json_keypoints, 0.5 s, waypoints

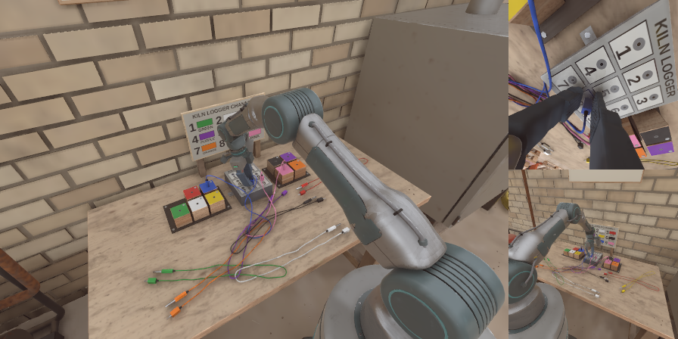R 698 -49 75, -16 -19 -97, 64 -76 4, 19. Base. Camera 45 324 760, 66 -40 -64, -54 -84 -3
{"arm": {"points": [717.5, -25.6, 191.5, 685.4, -34.0, 74.6, 710.2, -63.4, 76.3]}, "base": [0.0, 0.0, 0.000]}

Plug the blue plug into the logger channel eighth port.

{"arm": {"points": [722.3, -23.7, 219.8, 690.0, -32.8, 103.0, 714.8, -62.3, 104.9]}}
